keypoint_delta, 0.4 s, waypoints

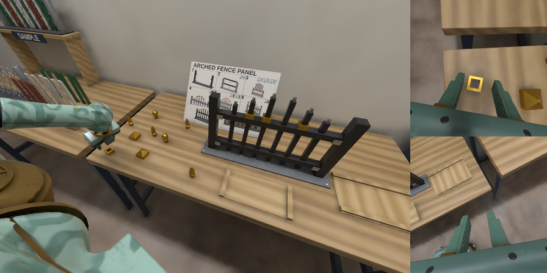R 548 155 -109, 29 86 41, 82 0 -58, 28. L -418 489 471, -40 87 30, 60 0 80, 47. Base. Head 35 44. Camera 549, 0 69 72, 100 0 0

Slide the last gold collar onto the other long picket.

R500500500 L501546497499501499499501499 B500500500
